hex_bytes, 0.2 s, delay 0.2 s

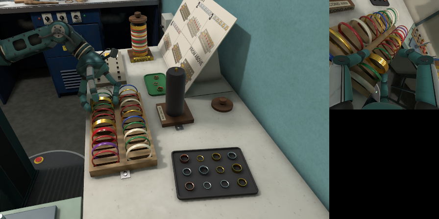R -189 442 566, 27 57 -78, -83 -27 -48, 78, tips 0 -47 153, 41 24 153, -41 24 153. Base. Camera 1325, 1 64 77, 100 -1 0

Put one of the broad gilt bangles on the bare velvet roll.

83B8147D4800800800A248008417F87B27D37F38547CE7EC800800800
